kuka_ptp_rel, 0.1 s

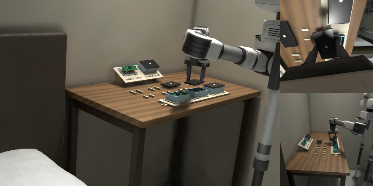R joints -74 100 80 135 76 90 17, 571 31 77, 0 0 -100, -98 -19 0, 58. Torso joints 526. Base. Camera -472 1489 480, 67 -70 -27, -70 -71 9

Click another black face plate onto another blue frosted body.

PTP_REL {A1 -2.05, A2 -0.71, A3 -0.13, A4 1.62, A5 0.53, A6 0.10, A7 2.78}
GRIP(48.5)
